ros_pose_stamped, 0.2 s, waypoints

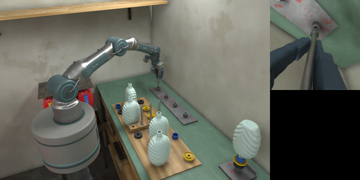R 767 340 136, 23 12 -97, -41 91 2, 13. Base. Camera 66 -1010 867, 30 82 -49, 93 -37 -5
pose: {position: {x: 0.7673, y: 0.3403, z: 0.1358}, orientation: {x: -0.207, y: 0.970, z: 0.034, w: 0.124}}
gripper: {position: 0.0129}
base: {forward: 0.0000, left: 0.0000, turn_left: 0.000}

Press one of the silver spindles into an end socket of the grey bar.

pose: {position: {x: 0.7672, y: 0.3402, z: 0.1356}, orientation: {x: -0.207, y: 0.970, z: 0.034, w: 0.123}}
gripper: {position: 0.0003}
base: {forward: 0.0001, left: 0.0000, turn_left: 0.000}
